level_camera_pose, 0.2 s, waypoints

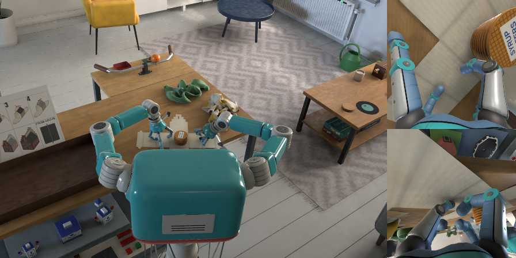R 122 1334 1536, -48 83 30, -87 -49 -2, 6, tips 0 0 123, 20 0 91, 0 19 91, -20 0 91. L -78 1339 1519, 30 95 2, 95 -30 4, 44, tips 0 29 111, 95 0 110, 0 -28 110, -94 0 110. Base. Camera 1348, 4 64 77, 100 -6 0
R531834634452583530413451498006t500500500i500500500m500500500r500500500 L480835630530595502595470504044t500500500i500500500m500500500r500500500 B500500500

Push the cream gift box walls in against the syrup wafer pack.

R531835634453583530413451498021t500484506 L480836630531595502595469504045i502500499m500499502r497500497
